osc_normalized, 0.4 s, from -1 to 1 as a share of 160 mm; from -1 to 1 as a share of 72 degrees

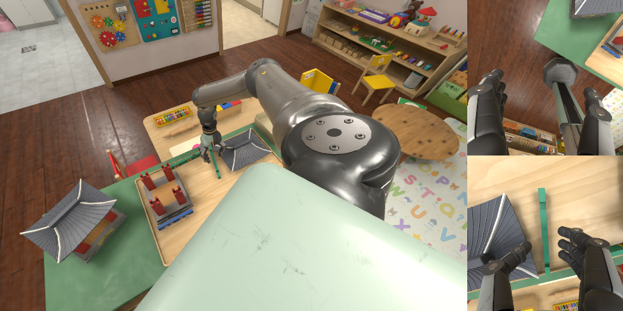R 499 -472 68, -11 10 -99, 59 80 1, 43, tips 0 -32 145, 23 29 147, 0 29 147, -23 30 147. L 404 269 443, 0 0 -100, 0 -100 0, 126, tips 0 76 145, 23 -74 147, 0 -74 147, -23 -74 147. Base. Head -55 53. Camera 97 -61 834, 34 -49 -80, -82 -57 0

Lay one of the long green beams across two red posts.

[0.000, -0.007, -0.027, 0.001, 0.001, -0.007, 0.46, 0.000, 0.023, -0.006, 0.000, -0.012, 0.000, 0.000, -0.012, 0.000, 0.000, -0.012, 0.000, 0.000, 0.000, 0.000, 0.000, 0.000, 0.000, -1.00, 0.000, 0.000, 0.000, 0.000, 0.000, 0.000, 0.000, 0.000, 0.000, 0.000, 0.000, 0.000, 0.000, 0.000, 0.000, 0.000, 0.000]
